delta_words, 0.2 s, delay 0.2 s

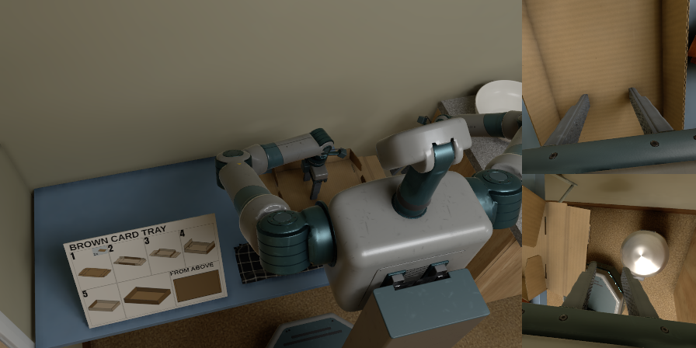R 567 1540 1101, -41 91 -10, 88 42 21, 44. L 233 1536 1022, 0 100 0, 24 0 -97, 70. Base. Camera 1550, 3 82 57, 100 -4 0

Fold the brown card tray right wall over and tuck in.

R left 14 down 23 away 3 tipaway 0 L down 9 tipaway 0 open 1 B500500500
